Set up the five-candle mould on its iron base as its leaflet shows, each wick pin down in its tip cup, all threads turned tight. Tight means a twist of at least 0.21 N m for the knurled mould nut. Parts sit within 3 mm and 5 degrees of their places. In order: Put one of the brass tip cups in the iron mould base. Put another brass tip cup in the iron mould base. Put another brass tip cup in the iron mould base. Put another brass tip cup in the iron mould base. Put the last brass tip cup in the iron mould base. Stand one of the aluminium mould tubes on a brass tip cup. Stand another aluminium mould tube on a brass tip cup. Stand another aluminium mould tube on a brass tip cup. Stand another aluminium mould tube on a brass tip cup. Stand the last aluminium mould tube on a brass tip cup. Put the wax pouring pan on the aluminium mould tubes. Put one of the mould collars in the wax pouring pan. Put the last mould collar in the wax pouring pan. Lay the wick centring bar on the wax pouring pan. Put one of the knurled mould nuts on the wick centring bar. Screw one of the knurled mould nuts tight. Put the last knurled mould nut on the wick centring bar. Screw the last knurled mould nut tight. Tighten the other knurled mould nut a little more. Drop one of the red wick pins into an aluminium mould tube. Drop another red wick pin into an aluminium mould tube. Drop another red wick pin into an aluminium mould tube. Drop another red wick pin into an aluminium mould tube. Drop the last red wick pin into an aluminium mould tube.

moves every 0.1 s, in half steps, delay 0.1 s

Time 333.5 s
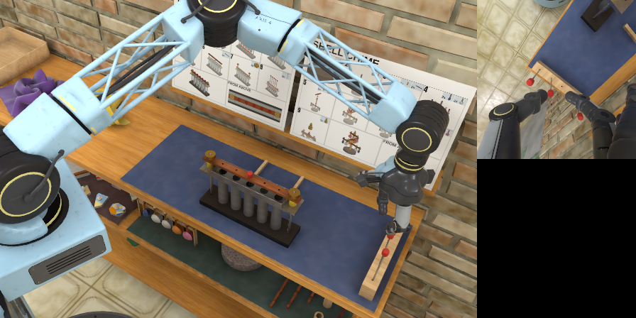C545 R591718421499600500492499600032t500471676i530624657m500526678r470624657e489615465

R504506498
R498502498
hold
hold
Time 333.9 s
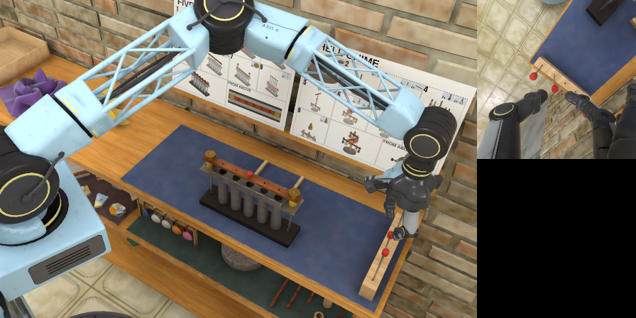C545 R594720420500600500492500600032t500471676i530624657m500526678r470624657e491617464

hold
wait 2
R498508498502498500500
R498516496504498498500
R498528494506500498500
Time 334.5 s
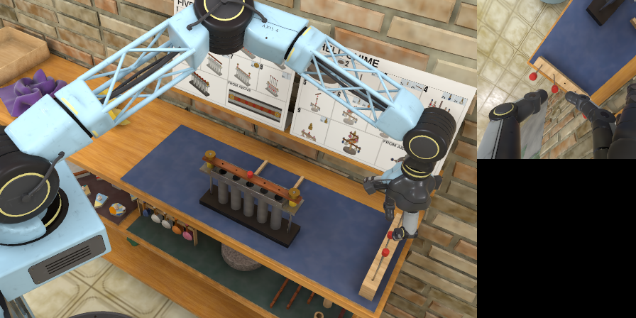C545 R594721420500600501491499600032t500471676i530624657m500526678r470624657e491617464

R498536494506500500500
R498534496
R498524498
R498510500
